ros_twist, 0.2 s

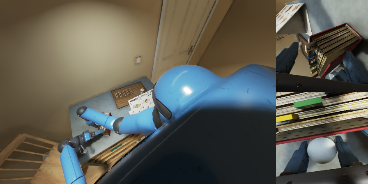R 560 -63 85, -10 -9 -99, -67 74 0, 56. L 459 -32 122, -16 -82 -55, 48 42 -77, 94. Base. Head -50 50. Camera 81 -58 901, 41 -49 -77, -77 -64 0

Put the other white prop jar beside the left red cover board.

right_twist: {linear: {x: -0.026, y: -0.021, z: -0.017}, angular: {x: -0.01, y: 0.02, z: -0.02}}
right_gripper: {position: 0.048}
left_twist: {linear: {x: 0.000, y: 0.000, z: 0.000}, angular: {x: 0.00, y: 0.00, z: 0.00}}
left_gripper: {position: 0.094}
cmd_vel: {linear: {x: 0.000, y: 0.000}, angular: {z: 0.00}}
head: {pan: 0.00, tilt: 0.00}
